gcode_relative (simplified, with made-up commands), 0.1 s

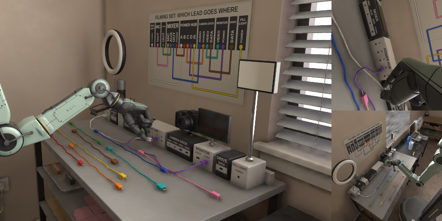R 640 11 869, 33 -47 -82, 88 48 8, 0, tips 18 43 149, 22 70 151, 8 54 78, -14 51 69. Base. Camera 209 -1006 1217, 44 87 -22, 89 -45 3

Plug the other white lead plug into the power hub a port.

G91 G1 X-4.8 Y9.8 Z3.1 A-0.1 B-0.1 C4.3 S0.0
M100 (thumb) 0.1 1.1 -0.5
M100 (index) 0.2 -1.5 -0.4
M100 (ring) 0.0 0.0 -0.9
